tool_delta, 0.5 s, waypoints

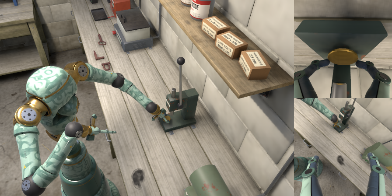R -179 912 699, 57 65 50, 81 -36 -46, 83, tips 0 -50 96, 0 49 97. L 128 1270 1069, 61 78 17, -27 0 96, 40, tips 0 26 85, 0 -26 85. Camera 1321, 0 71 70, 100 0 0

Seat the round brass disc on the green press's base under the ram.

R500500500 L493501524500500500485t500490496i500517493
